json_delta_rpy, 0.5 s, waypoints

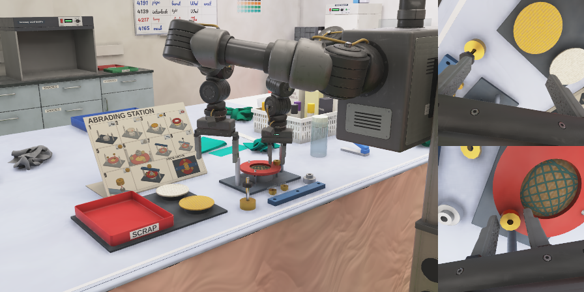R 555 -94 76, 0 0 -100, 81 59 0, 37. L 519 234 172, 0 0 -100, 90 44 0, 110. Base. Camera -500 1137 596, 72 -64 -28, -67 -74 -2

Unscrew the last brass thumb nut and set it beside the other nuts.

{"right": {"position": {"x": -0.8, "y": -0.5, "z": -1.2}, "rotation": {"roll": 0.0, "pitch": 0.1, "yaw": -68.5}}, "left": {"position": {"x": 0.6, "y": -0.1, "z": 0.2}}, "base": {"forward": 0.9, "left": 0.0, "turn_left": 0.0}}
